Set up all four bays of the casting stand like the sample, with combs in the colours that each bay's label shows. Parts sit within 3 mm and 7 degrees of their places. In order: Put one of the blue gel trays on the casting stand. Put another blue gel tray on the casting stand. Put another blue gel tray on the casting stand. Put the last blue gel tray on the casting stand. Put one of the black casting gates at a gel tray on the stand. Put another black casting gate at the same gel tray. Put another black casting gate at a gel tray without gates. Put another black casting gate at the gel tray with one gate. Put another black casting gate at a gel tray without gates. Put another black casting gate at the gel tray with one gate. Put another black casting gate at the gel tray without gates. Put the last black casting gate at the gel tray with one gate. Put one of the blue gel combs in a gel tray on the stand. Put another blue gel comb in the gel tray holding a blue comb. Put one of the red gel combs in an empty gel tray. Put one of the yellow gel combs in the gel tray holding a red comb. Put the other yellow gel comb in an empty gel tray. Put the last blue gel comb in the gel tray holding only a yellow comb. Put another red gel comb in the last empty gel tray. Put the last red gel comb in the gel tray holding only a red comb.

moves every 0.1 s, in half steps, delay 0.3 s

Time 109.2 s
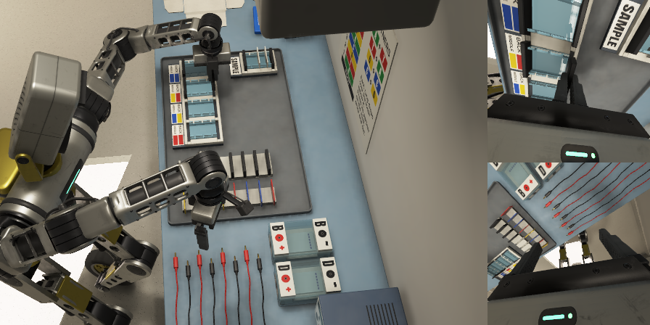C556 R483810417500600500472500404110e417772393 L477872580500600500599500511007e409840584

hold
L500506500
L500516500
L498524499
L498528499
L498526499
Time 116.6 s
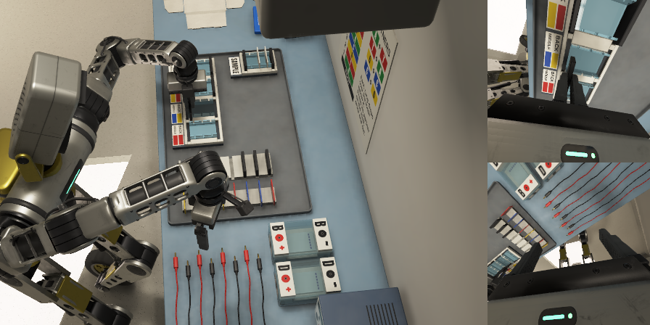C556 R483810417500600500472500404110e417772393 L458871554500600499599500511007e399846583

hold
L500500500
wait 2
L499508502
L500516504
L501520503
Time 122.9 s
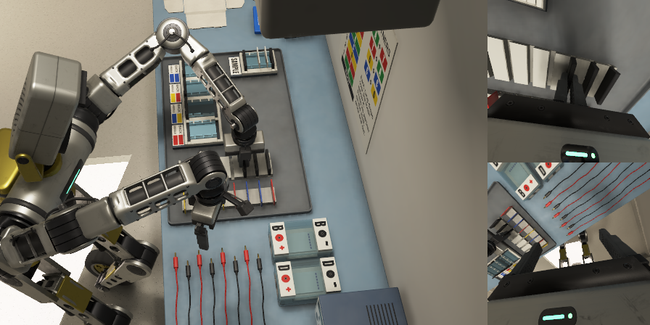C556 R483810417500600500472500404110e417772393 L501883507500600500599500511007e454798553

L478440556
L467460584
L460482596
L459494600
L458500602e424588576
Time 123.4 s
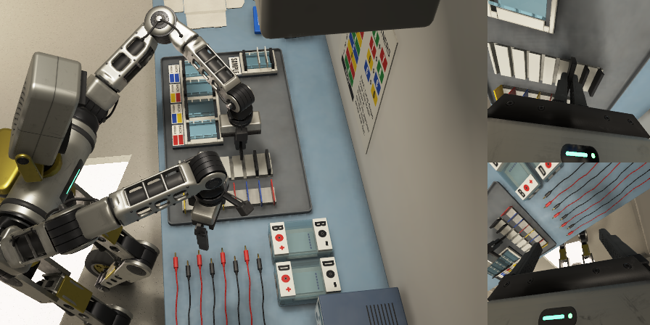C556 R483810417500600500472500404110e417772393 L496869518500600500599500512007e443796564

L458502602
L459506598
L463508591
L468512578e456612507
L473514563e463566502
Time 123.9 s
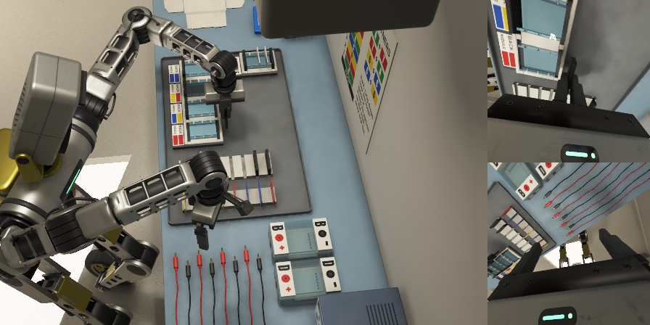C556 R483810417500600500472500404110e417772393 L485868545500600499599500511007e423822582

L482514545e475532501
L492512525e483510503
L496508512
hold
hold
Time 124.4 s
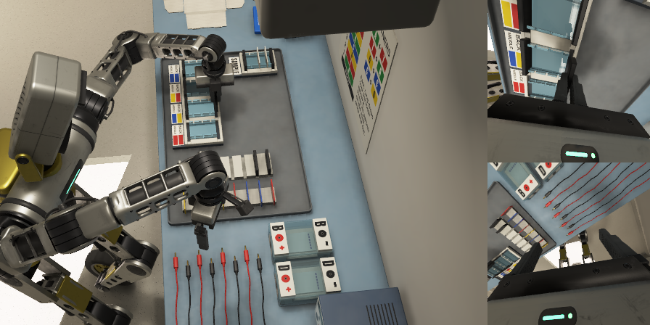C556 R483810417500600500472500404110e417772393 L479872559500600499599500511007e415840582

hold
L501510498
L499520497
L499528497500502500500
L498528499
L500526500
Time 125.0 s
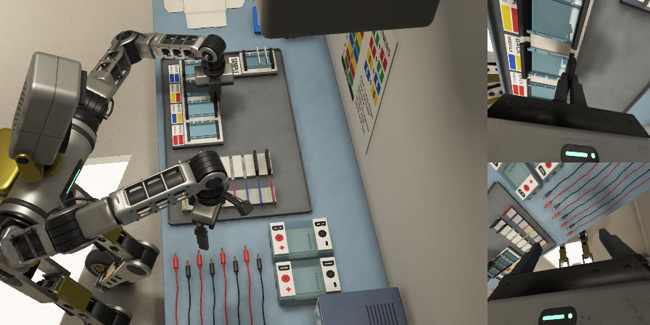C556 R483810417500600500472500404110e417772393 L479873559500600500599500511007e414841582

L500522500
L500516500
L500516500
L501508498
hold
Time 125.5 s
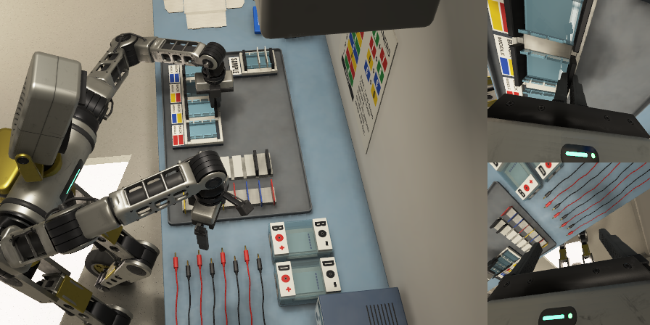C556 R483810417500600500472500404110e417772393 L479879559500600500599500511007e413843582

hold
L500500500500502500513
hold
hold
hold
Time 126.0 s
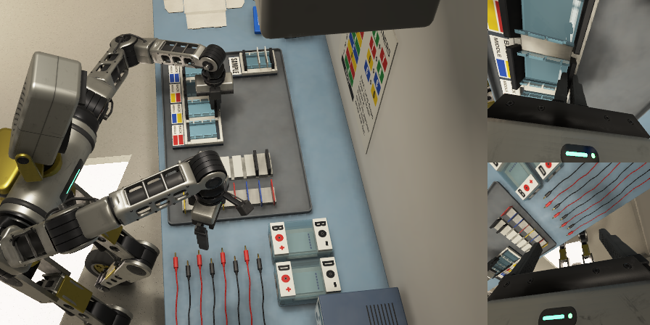C556 R483810417500600500472500404110e417772393 L479881559500600500599500510016e413843582

L500498500
L500486500
L501472498
L505448489
L513430479
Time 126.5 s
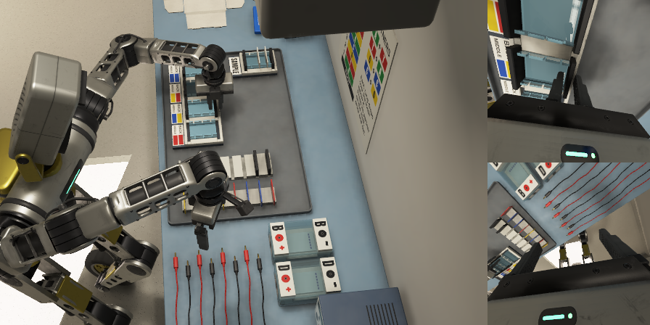C556 R483810417500600500472500404110e417772393 L479880559500600500600500510020e413843582

L528438454
L542458429
L551478416
L553492412498498499500e565374459
L554500411e567402447
